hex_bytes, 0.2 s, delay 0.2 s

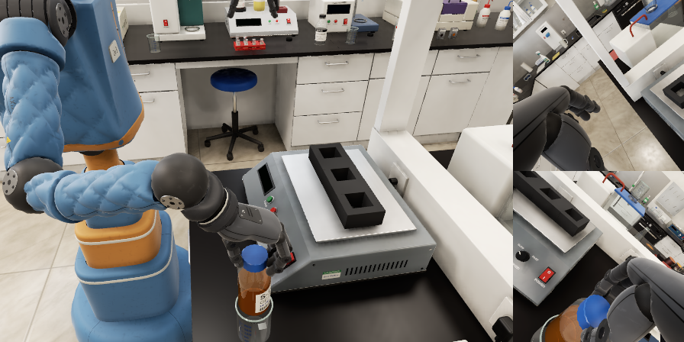R 3 476 401, 0 100 0, 97 0 23, 35, tips 17 19 123, 26 72 125, 6 70 125, -14 65 121. L -8 228 1030, 0 100 0, -99 0 -17, 96, tips 17 13 122, 29 -106 123, 6 -107 125, -18 -107 121. Camera 1505, 1 59 81, 100 -1 0

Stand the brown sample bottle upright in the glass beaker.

80080283F800800800C9A800800800800800800800800800800800800800800800800800800000800800800800800800800800800800800800
